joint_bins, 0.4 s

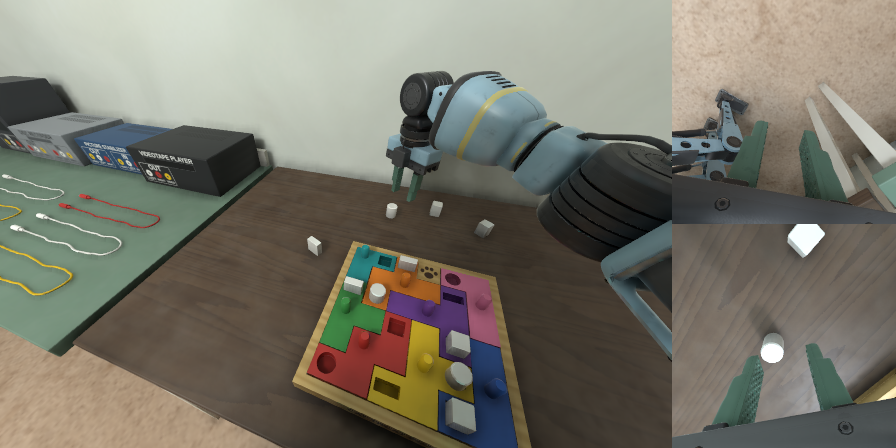R joints 132 14 -85 41 89 -99 -93, 699 -192 84, 0 0 -100, -86 -50 0, 41. L joints 121 135 -62 137 111 -104 -69, 171 503 113, 1 -1 -100, 96 26 0, 31. Torso joints 268. Base. Head -3 40. Camera 240 -5 378, 76 -4 -65, -5 -100 0

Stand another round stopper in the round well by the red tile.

128 128 128 128 128 128 128 95 128 128 128 128 128 128 128 71 128 129 128 133 128 128
